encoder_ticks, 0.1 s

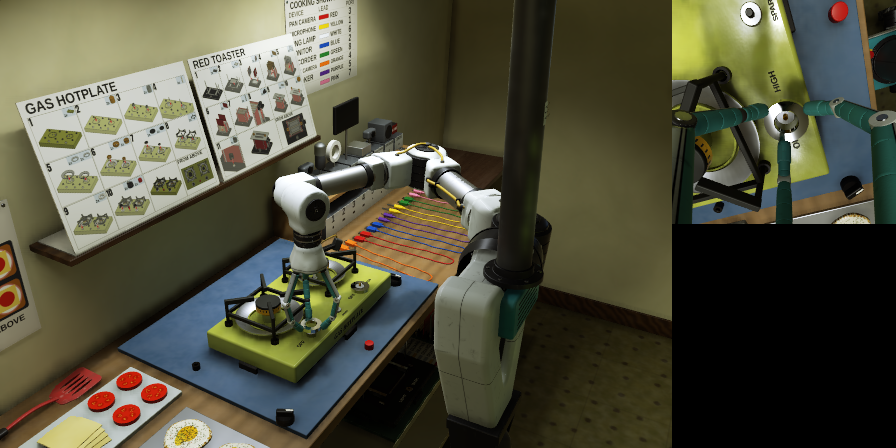R joints 95 44 -90 110 -87 91 114, 446 -109 103, 0 0 -100, -67 74 0, 42, tips 0 -25 199, 26 15 199, -24 14 199. Torso joints 343. Base. Camera -216 832 914, 48 -76 -44, -85 -53 -1
3134,2546,1024,3304,1053,3087,3349,42,0,-25,199,26,15,199,-24,14,199,343,0,0,2048

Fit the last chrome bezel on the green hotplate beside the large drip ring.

3130,2545,1022,3302,1048,3084,3348,28,0,-20,198,19,11,198,-16,10,197,343,0,0,2048
